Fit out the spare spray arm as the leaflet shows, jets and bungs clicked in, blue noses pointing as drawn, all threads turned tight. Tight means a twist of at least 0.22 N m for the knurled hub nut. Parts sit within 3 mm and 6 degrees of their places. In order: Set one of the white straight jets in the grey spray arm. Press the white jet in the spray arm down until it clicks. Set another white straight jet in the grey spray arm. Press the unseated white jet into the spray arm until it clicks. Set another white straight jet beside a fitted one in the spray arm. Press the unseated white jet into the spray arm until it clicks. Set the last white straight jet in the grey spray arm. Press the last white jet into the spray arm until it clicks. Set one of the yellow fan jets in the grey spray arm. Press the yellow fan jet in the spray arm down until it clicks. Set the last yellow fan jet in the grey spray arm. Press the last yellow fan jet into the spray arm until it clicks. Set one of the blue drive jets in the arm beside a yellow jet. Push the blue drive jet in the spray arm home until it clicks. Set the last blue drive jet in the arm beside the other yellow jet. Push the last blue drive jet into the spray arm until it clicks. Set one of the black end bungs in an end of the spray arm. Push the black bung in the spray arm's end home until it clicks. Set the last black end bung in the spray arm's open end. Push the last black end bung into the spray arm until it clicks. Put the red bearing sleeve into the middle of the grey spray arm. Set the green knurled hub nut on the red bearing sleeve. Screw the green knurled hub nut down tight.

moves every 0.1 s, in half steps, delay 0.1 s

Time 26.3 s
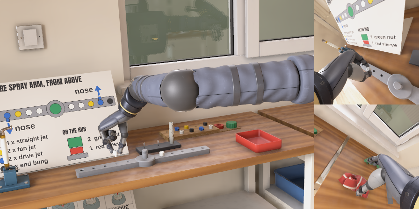C514 R664566628500600500482500598096t515488623i521606624m504606625r487607622l472604602e740550585 L460614567500600500596500471004t515467624i516441625m506455562r490457556l478458551e510551484

L499526499
L500522500
L500518500
L500510500
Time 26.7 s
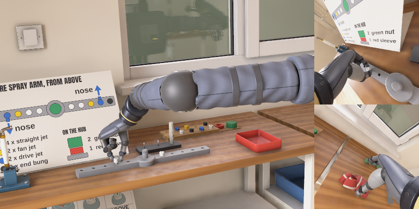C514 R664566628500600500482500598096t515488623i521606624m504606625r487607622l472604602e740550585 L460620567500600500596500471004t515467624i516441625m506455562r490457556l478458551e509552485

hold
hold
Lt501492498i500508498
Lt500497499i500503499
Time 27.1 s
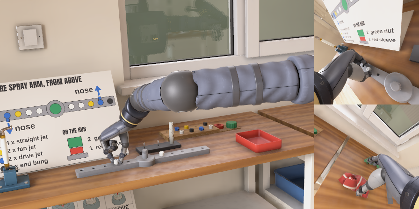C514 R664566628500600500482500598096t515488623i521606624m504606625r487607622l472604602e740550585 L460621567500600500596500471004t516467624i516441625m506455562r490457556l478458551e509553485

Lt500501500i500499500
Lt500502500i501498500
Lt500503500i500497500
Lt500503500i500497500
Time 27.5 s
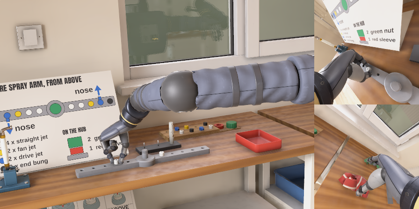C514 R664566628500600500482500598096t515488623i521606624m504606625r487607622l472604602e740550585 L460621567500600500596500471006t516468624i516439626m506455562r490457556l478458551e509553485

Li500497500
Li500497500
L500498500
L500484500i499498500
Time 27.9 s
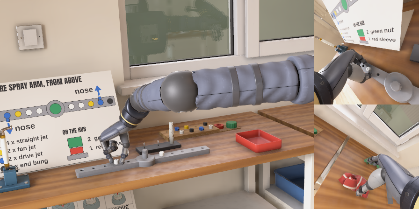C514 R664566628500600500482500598096t515488623i521606624m504606625r487607622l472604602e740550585 L460621567500600500596500471011t515471624i516436625m506455562r490457556l478458551e509553485

L499472501m500501502r500501501l500501501
L491476503m500501505r500501502l500500503
L482488501m500501504r500502506l500501504
L477496502m500501507r500501504l502503504
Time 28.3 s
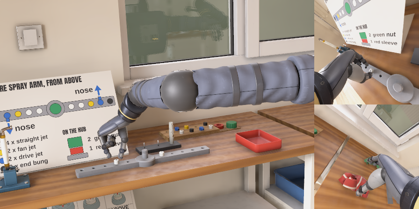C514 R664566628500600500482500598096t515488623i521606624m504606625r487607622l472604602e740550585 L459617567500600500596500471011t515471624i515434625m506456566r490458557l478459553e509552485

L479500504m500500504r500501507l501502505
L486504502m500499504r500501505
L494508500m500500502l500500503
L499512499m500501503
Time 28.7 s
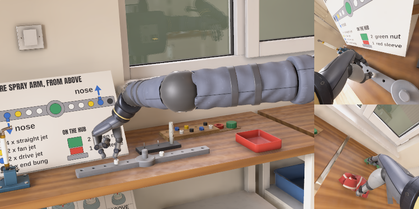C514 R664566628500600500482500598096t515488623i521606624m504606625r487607622l472604602e740550585 L455617567500600500596500471011t515471624i515434625m506456571r490460565l478461558e509553487

L499516499m500500502r500500501
L499522499m500500502
L496530498
L494536500t499502501
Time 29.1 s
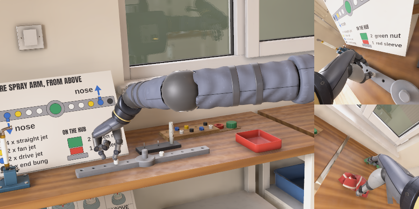C514 R664566628500600500482500598096t515488623i521606624m504606625r487607622l472604602e740550585 L455618567500600501596500471010t516470624i515434625m506457574r490460566l478461559e509553488

L493540498
hold
hold
hold
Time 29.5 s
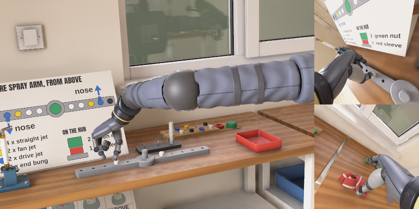C514 R665566627500600500482500598096t515488623i521606624m504606625r487607622l472604602e740550585 L455619568501600501596500471011t515471624i515434625m506457574r490460566l478461559e509553488

L494520497t500502501
L496494498
L497454503
L508414509500502503500
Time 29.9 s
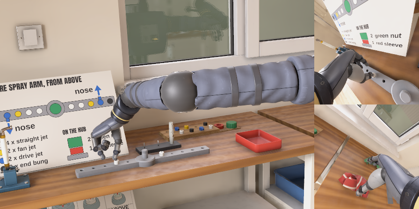C514 R663566628500600500482500598096t515488623i521606624m504606625r487607622l472604602e740550585 L454617568501600499596499472012t515473625i515434625m506457574r490460566l478461559e509553488

L537412528500508503500t500499500
L561432552501512501500
L569456570500514500500
L572468573500516500500
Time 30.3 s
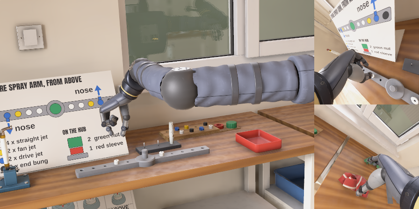C514 R664566628500600500482500598096t515488623i521606624m504606625r487607622l472604602e740550585 L463600576500600500594500465012t515472625i515434625m506457574r490460566l478461559e509552488

L576472571500518500500
L577476570500518500500
Re501500501 L579480571500518500500e504486554
L579486571500518500500e506484555
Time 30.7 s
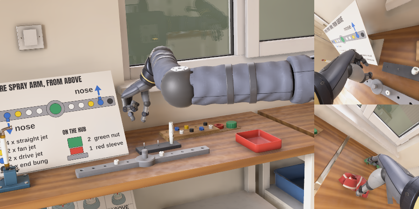C514 R664566628500600500482500598096t515488623i521606624m504606625r487607622l472604602e740550585 L480595592500600500588500453011t515472625i515434625m506457574r490460566l478461559e510553498

L579488571500518500500e510494560
L579494571499518499500e513500560
L580496573500518500500e517498564
L582500571500518500500e521502563
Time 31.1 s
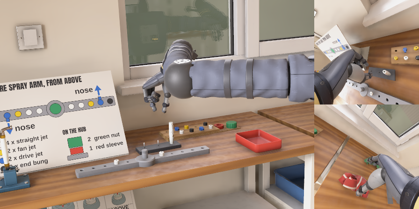C514 R664566628500600500482500598096t515488623i521606624m504606625r487607622l472604602e740551585 L497593608500600499581500442011t515472625i515434625m506457574r490460566l478461559e512550511

L580506570500518500500e522502561
L580510570501518499500
L580514570501518499500
L580518567500518500500
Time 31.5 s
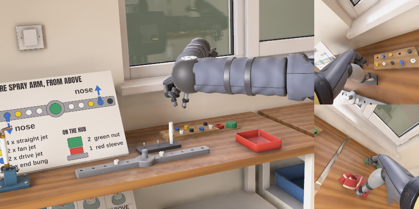C514 R664566628500600500482500598096t515488623i521606624m504606625r487607622l472604602e739551585 L515594624500600500572500431011t515472625i515434625m506457574r490460566l478461559e517551525

L580524567500518500500
L579528566500516500500
L571534560501514501500e542510556
L564538553503512500500e540512548
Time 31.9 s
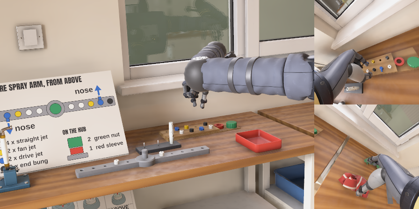C514 R664566628500600500482500598096t515488623i521606624m504606625r487607622l472604602e739551585 L532600639500600499563499422011t515472625i515434625m506457574r490460566l478461559e525554540

L549540539501508499500e533516535
L533542526500506500500e525516523
L517536515
L506528506
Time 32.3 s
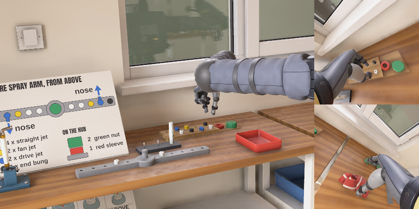C514 R664566628500600500482500598096t515488623i521606624m504606625r487607622l472604602e740551585 L542609647500600499558499418011t515472625i515434625m506457574r490460566l478461559e533556548

L500520500
L500514497
L500508500
hold
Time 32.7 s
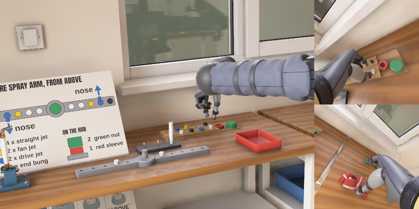C514 R664566628500600500482500598096t515488623i521606624m504606625r487607622l472604602e740551585 L542613647500600499558500419011t515472625i515434625m506457574r490460566l478461559e534559549

hold
hold
L500512497
L502526496501500499500
L502530496
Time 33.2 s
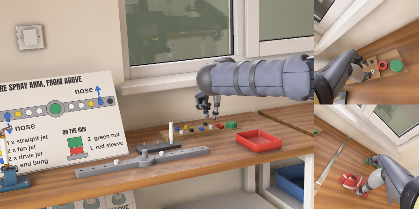C514 R664566628500600500482500598096t515488623i521606624m504606625r487607622l472604602e740551585 L542614647500600500558500418011t515472625i515434625m506457574r490460566l478461559e534559549

L500528497
L500524500
L500520500
L500512500
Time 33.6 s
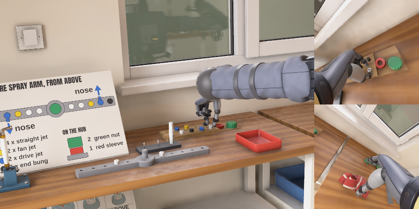C514 R664566628500600500482500598096t515488623i521606624m504606625r487607622l472604602e740551585 L542620646500600500558500418011t515472625i515434625m506457574r490460566l478461559e534562548

hold
hold
Lt500495500i500504500
Lt500494500i500505500
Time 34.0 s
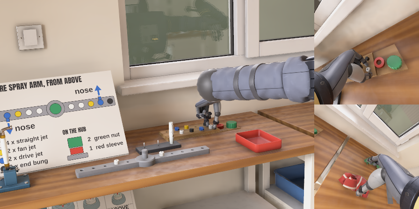C514 R664566628500600500482500598096t515488623i521606624m504606625r487607622l472604602e740551585 L542622646500600500558500418011t515472625i515434625m506457574r490460566l478461559e534563549

Lt500494500i500505500
Lt500495500i501505500
Lt500498499i500502499
Lt500494498i500506498m500500499r500500499l501500499
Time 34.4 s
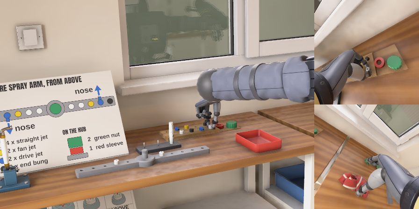C514 R664566628500600500482500598096t515488623i521606624m504606625r487607622l472604602e740551585 L542622646500600500558500418004t515466625i516439626m506457574r490460566l478461559e534563549

Lt501490497i501509497m500500497r500500497l501500497
Lt501488496i502511496
L501496499m500500497r500500497l501500497
L501478499t501488496m500500497r500500497l501499497
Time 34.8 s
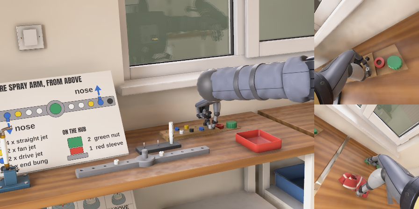C514 R664566628500600500482500598096t515488623i521606624m504606625r487607622l472604602e740551585 L542622646500600500558500418002t515465624i516440625m507457571r490460563l479461557e534563549

L497456500m500500497
L487434495m500500497r500500497l500500498
L472424491500498500500t501489497m500500497l500500498e482462487
L441440482500494500500m500500497r500499497l500500498e474468475
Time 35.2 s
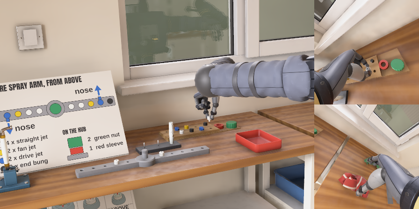C514 R664566628500600500482500598096t515488623i521606624m504606625r487607622l472604602e740551585 L540611646500600500558500419002t515465624i516440625m507456568r490460560l479460554e533560548

L416464470500492500500e467484465
L402478464500490500500m500500497r500499498l500499499e464488459
L402484461500490500500
L405486455500488500500
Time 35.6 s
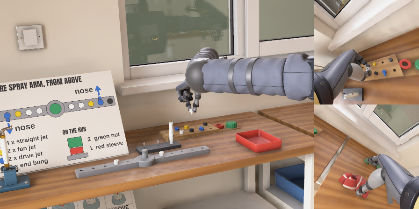C514 R664566628500600500482500598096t515488623i521606624m504606625r487607622l472604602e740551585 L522603639500600501563500423002t515465624i516440625m507456564r490459557l479460552e526555541

L408486450500484500500m500499499r500499499l500499499
L412492443500482500500
L415496437500482500500
L421498429499482501500r499499499e470492440
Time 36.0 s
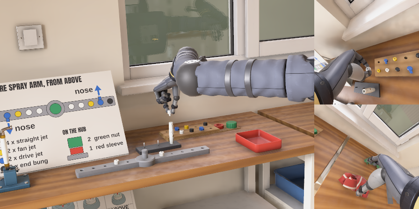C514 R664566628500600500482500598096t515488623i521606624m504606625r487607622l472604602e739551585 L502601627500600501572500431003t515465624i516440625m507455563r490458556l478459551e519554530

L427500423499480501500e473492440
L434502419500480500500e475498436
L439506415500482500500e476496429
L444510409499482499500
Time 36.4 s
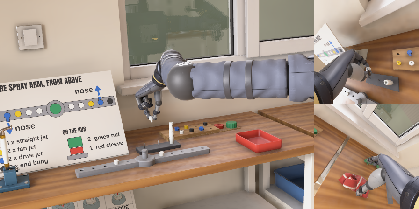C514 R664566628500600500482500598096t515488623i521606624m504606625r487607622l472604602e740550585 L486601610500600500581500442003t515465624i516440625m507455563r490457556l478458551e513553516

L450508410499482499500
L456512407500482500500
L460514406500482500500
L464518410500484500500
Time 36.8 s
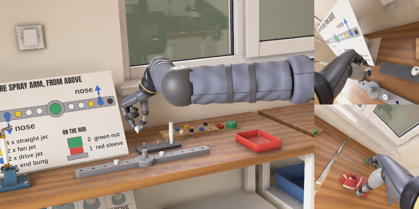C514 R664566628500600500482500598096t515488623i521606624m504606625r487607622l472604602e740551585 L476604589500600501589500454003t515465624i516440625m507455563r490457556l478458551e510552499

L470518419500488500500
L478518433499492499500
L483518450499494499500
L491522470500496500500
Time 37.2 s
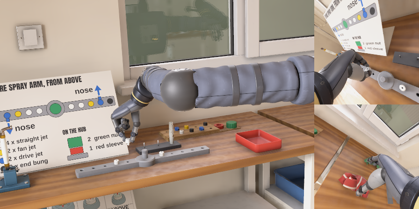C514 R664566628500600500482500598096t515488623i521606624m504606625r487607622l472604602e739551585 L470607573500600500592500461003t515465624i516440625m507455563r490457556l478458551e509551485

L495524486
L497520494
L499512499
L500506500
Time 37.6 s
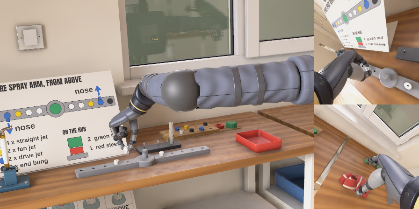C514 R664566628500600500482500598096t515488623i521606624m504606625r487607622l472604602e740551585 L469612570500600501593500463003t515465624i516440625m507455563r490457556l478458551e510551482

hold
hold
hold
L501516501499498501500
L503530503
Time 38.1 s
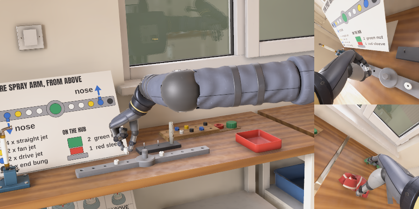C514 R664566628500600500482500598096t515488623i521606624m504606625r487607622l472604602e740551585 L469613570500600500593500463003t515465624i516440625m507455563r490457556l478458551e510551482

L503532503499500499500
L501526501
L503522500
L501518499
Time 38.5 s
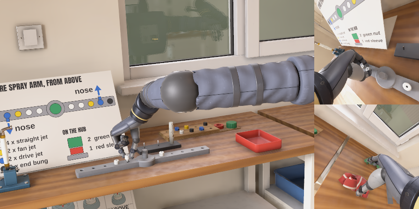C514 R664566628500600500482500598096t515488623i521606624m504606625r487607622l472604602e740551585 L469620570500600499593499463003t515465624i516440625m507455563r490457556l478458551e510552484

L500510500
hold
Lt502488496i501510497r500499500
hold
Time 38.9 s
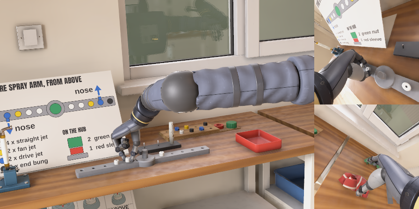C514 R664566628500600500482500598096t515488623i521606624m504606625r487607622l472604602e740551585 L469621570500600500593499463003t515465624i516440625m507455563r490457556l478458551e510553484

Lt502491497i501508498
Lt500497499i500503499r500501500
Lt499501500i500500499
Lt499502500i500498500
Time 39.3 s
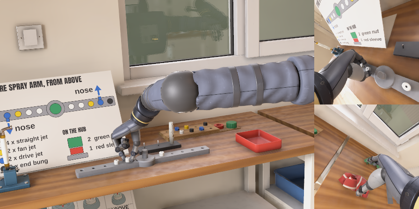C514 R664566628500600500482500598096t515488623i521606624m504606625r487607622l472604602e740551585 L469621570500600500593499463003t516465624i515439625m507455563r490457556l478458551e510553484

Lt500503500i500497500
Lt500503500
Li500498500
hold
L500498500
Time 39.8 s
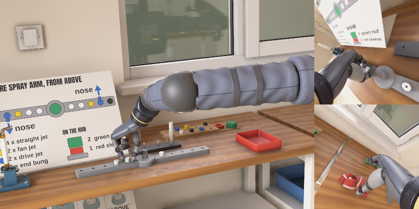C514 R664566628500600500482500598096t515488623i521606624m504606625r487607622l472604602e740551585 L469621570500600499593499463009t515469624i515436625m507455563r490458556l478458551e510553484

L500484500
L497472500t500502500m500501503r500501502l500501501
L490476501m500501506r500503503l501503503
L482488504t500502500m500500506r500501506l501502505
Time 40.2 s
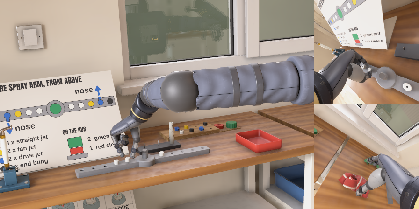C514 R664566628500600500482500598096t515488623i521606624m504606625r487607622l472604602e740551585 L469618570500600500593500463010t515470624i515435625m507456565r490459557l478459551e510552484

L477496505m500500504
L477500505r500500503
L486504502m499500502r500500502l500500502
L496508501m499499503r500500502
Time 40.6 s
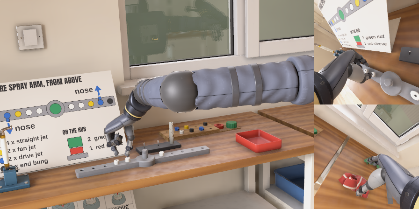C514 R664566628500600500482500598096t515488623i521606624m504606625r487607622l472604602e740551585 L464617571501600500593499463011t515472624i516435625m507457570r490460562l479461556e509552486

L500514500m500500502r500500502l500500502
L499516499m500500502r500500502
L497522497m500500502r500500502l501500502
L494530497m500500502
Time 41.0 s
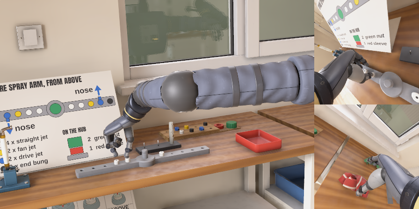C514 R664566628500600500482500598096t515488623i521606624m504606625r487607622l472604602e739551585 L464618571500600500593500463011t515471624i516435625m506456572r490460565l478461558e509553486

L493536496
L493540496
L494542497t500500501
hold
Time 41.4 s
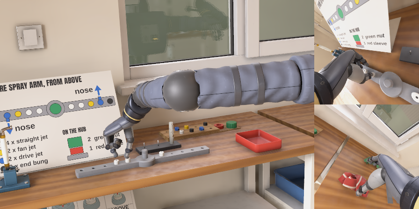C514 R665566627500600500482500598096t515488623i521606624m504606625r487607622l472604602e740551585 L464619571501600501593499463011t515471623i516435625m506456574r490460566l479461559e509553487

hold
L492542497
L492538497t500502502
L492520497
L493496498
L497458503
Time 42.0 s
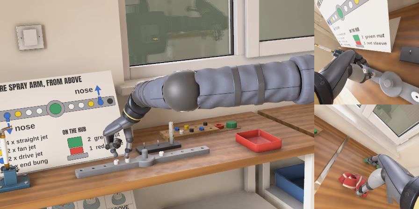C514 R665566628500600500482500598096t515488623i521606624m504606625r487607622l472604602e740551585 L464618571502600500593499463011t516471625i516435625m506456574r490460566l479461559e509553487

L505422511
L526422542500504503500t500499499
L541448575500506503500e499498557
L546472592500506500500e501498571
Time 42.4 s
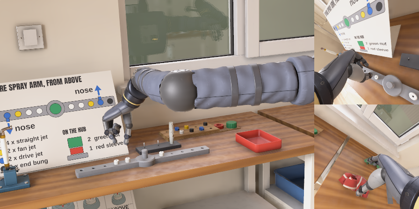C514 R664566628500600500482500598096t515488623i521606624m504606625r487607622l472604602e739551585 L465606575501600500593499462012t515473625i516435625m506456574r490460566l479461559e509552488

L547480593500508500500e505498578
L551484592500510500500
L557484589500510500500
L560490586500510500500
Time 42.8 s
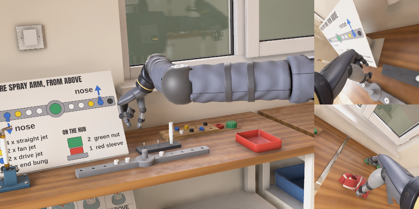C514 R663566628500600500482500598096t515488623i521606624m504606625r487607622l472604602e740551585 L475601595500600499590499457011t515472625i516435625m506456574r490460566l479461559e510552505

L561496585501512501500
L564500582501512501500
L567504580500512500500
L573508574500514500500
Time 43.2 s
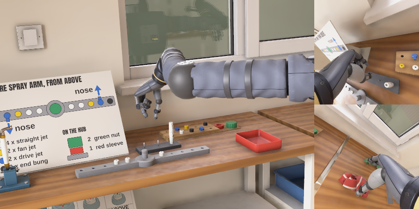C514 R664566628500600500482500598096t515488623i521606624m504606625r487607622l472604602e740551585 L489600614500600499586500449011t515472624i516435625m506456574r490460566l479461559e515553521

L576514571500514500500e532502560
L573522560500512500500e530502549
L568526548501510501500
L554530534501508501500
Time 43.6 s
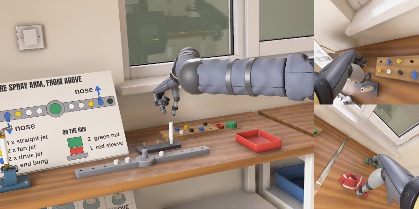C514 R664566628500600500482500598096t515488623i521606624m504606625r487607622l472604602e739551585 L505603630500600499581499441011t515472624i516435625m506456574r490460566l479461559e522554534

L539532524501506499500
L520532512501504499500
L506528503
L501522499
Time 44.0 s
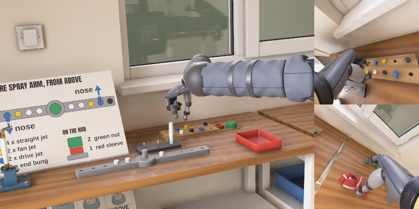C514 R664566628500600500482500598096t515488623i521606624m504606625r487607622l472604602e739551585 L514610636500600500578500437011t515472624i516435625m506456574r490460566l479461559e525557539

L501514499
hold
L500502500
hold
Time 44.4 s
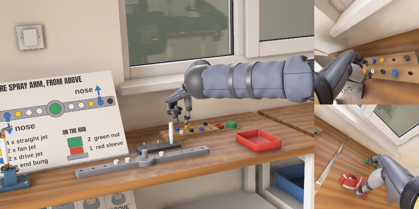C514 R664566628500600500482500598096t515488623i521606624m504606625r487607622l472604602e739551585 L514613636500600500577500437011t515472624i516435625m506456574r490460566l479461559e526559539

hold
hold
L501512499
L500526497
L499530499
